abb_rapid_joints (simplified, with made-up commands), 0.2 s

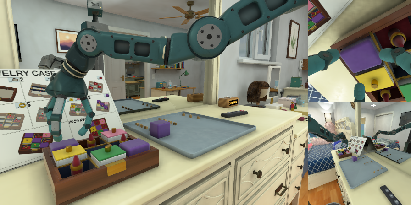R joints -52 53 44 -11 -54 -154, 485 512 95, 0 16 -99, -85 -51 -8, 68, tips 0 -42 152, 37 21 153, -37 21 152. Torso joints 811. Base. Camera -12 586 238, 79 -59 -15, -60 -80 -2
MoveAbsJ [-51.8,53.2,44.5,-10.9,-53.6,-153.6], v10, fine, tool0;
g_MoveTo 68.3;
Set_thumb [0.0,-42.4,151.8];
Set_index [36.5,21.1,152.5];
Set_middle [-37.0,21.4,152.2];
Set_torso [810.8];
Set_base [0.0,0.0,0.0];

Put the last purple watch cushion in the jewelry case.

MoveAbsJ [-50.7,49.8,55.8,-11.7,-63.1,-152.6], v300, fine, tool0;
g_MoveTo 73.4;
Set_thumb [0.0,-45.2,151.8];
Set_index [39.3,22.9,152.5];
Set_middle [-38.2,21.9,152.2];
Set_base [0.1,0.0,0.0];
